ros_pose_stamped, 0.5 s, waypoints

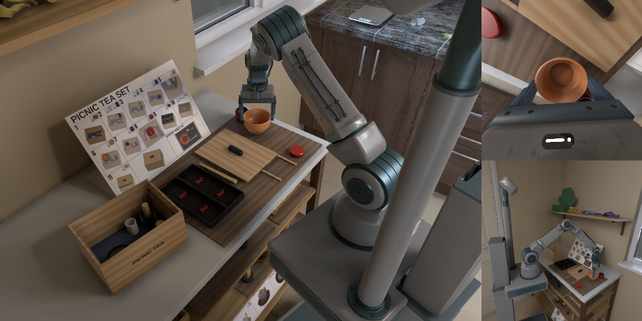R 615 -132 81, 2 0 -100, 65 76 1, 97. Base. Camera -226 583 892, 59 -44 -68, -62 -78 -3
pose: {position: {x: 0.6154, y: -0.1319, z: 0.0813}, orientation: {x: 0.347, y: 0.938, z: 0.003, w: 0.010}}
gripper: {position: 0.0974}
base: {forward: 0.0000, left: 0.0000, turn_left: 0.000}

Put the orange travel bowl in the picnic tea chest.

pose: {position: {x: 0.5663, y: 0.0470, z: 0.1466}, orientation: {x: 0.376, y: 0.926, z: 0.006, w: 0.008}}
gripper: {position: 0.0874}
base: {forward: -0.0001, left: 0.0000, turn_left: 0.000}
